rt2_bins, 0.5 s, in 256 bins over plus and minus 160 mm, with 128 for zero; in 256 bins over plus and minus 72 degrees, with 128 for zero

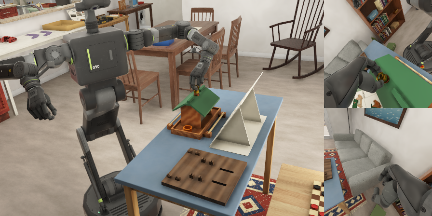R 428 -347 341, 22 34 -91, 92 -38 8, 11, tips 18 29 107, 18 65 108, 7 44 74, -10 40 66, -21 39 60. L 316 418 221, 0 0 -100, -27 96 0, 16, tips 15 -31 124, 24 -63 126, 6 -62 125, -10 -40 66, -21 -39 60. Base. Camera 1542 -493 860, -78 44 -44, 52 85 -8

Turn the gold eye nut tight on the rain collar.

0 129 128 128 128 128 128 225 128 128 128 128 128 128 128 128 128 128 128 128 128 128 128 127 125 130 128 128 39 215 128 128 128 128 128 128 128 128 128 128 128 128 128 128 128 128 128 128
